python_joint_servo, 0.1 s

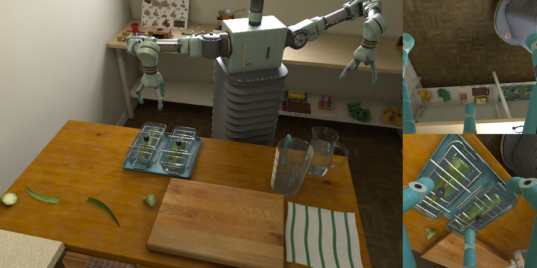R joints 98 114 -79 128 147 -133 -14, 188 -524 239, 1 0 -100, 21 98 0, 101, tips 0 -58 146, 51 29 146, -50 29 147. L joints 8 111 2 125 -100 105 -90, 301 428 302, 0 0 -100, 0 -100 0, 142, tips 0 82 147, 71 -41 147, -71 -41 147. Torso joints 452. Base. Camera 1374 -588 1031, -74 18 -65, 24 97 0
right.servo_j([1.703, 1.990, -1.384, 2.234, 2.572, -2.324, -0.241])
right.gripper.move(0.101)
right.move_thumb(0.000, -0.058, 0.146)
right.move_index(0.051, 0.029, 0.146)
right.move_middle(-0.050, 0.029, 0.147)
left.servo_j([0.146, 1.940, 0.036, 2.178, -1.740, 1.831, -1.572])
left.gripper.move(0.142)
left.move_thumb(0.000, 0.082, 0.147)
left.move_index(0.071, -0.041, 0.147)
left.move_middle(-0.071, -0.041, 0.147)
torso.move(0.452)
base.move(0.000, 0.000, 0.000)

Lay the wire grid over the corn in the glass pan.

right.servo_j([1.546, 2.141, -1.228, 2.182, 2.614, -2.300, -0.355])
right.gripper.move(0.100)
right.move_thumb(0.000, -0.059, 0.146)
right.move_index(0.051, 0.030, 0.146)
right.move_middle(-0.051, 0.029, 0.146)
left.servo_j([0.144, 1.933, 0.030, 2.183, -1.747, 1.825, -1.566])
torso.move(0.455)
